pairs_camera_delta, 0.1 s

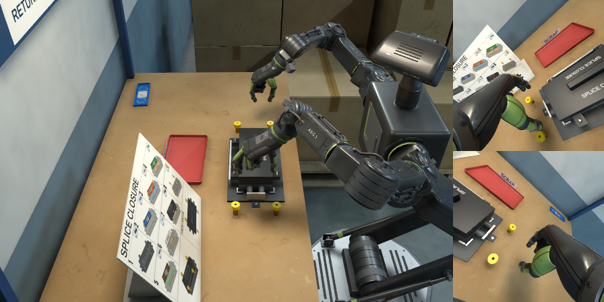R 130 -190 1639, 3 78 63, -100 1 4, 23, tips 15 20 124, 15 73 126, 6 43 74, -10 40 66, -22 39 59. L 86 50 1305, 2 78 62, 100 0 -4, 80, tips 15 2 124, 24 -92 126, 6 -95 125, -10 -40 66, -21 -39 59. Base. Camera 996, -2 -78 -63

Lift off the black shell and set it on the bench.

R: position x=+0 y=+0 z=+0 grip=+1 thumb thumb_x=+0 thumb_y=-1 thumb_z=+0 index index_x=+0 index_y=+0 index_z=+0 middle middle_x=+0 middle_y=+1 middle_z=-1 ring ring_x=+0 ring_y=+0 ring_z=-1 little little_x=+0 little_y=+0 little_z=+0 | L: position x=+1 y=-26 z=+36 rotation rx=+0.0 ry=-0.1 rz=-0.2 grip=-18 thumb thumb_x=+0 thumb_y=-12 thumb_z=+0 index index_x=+0 index_y=+9 index_z=-1 middle middle_x=+0 middle_y=+12 middle_z=+0 little little_x=+0 little_y=+0 little_z=+0 | base forward=+0 left=+0 turn_left=+0.0
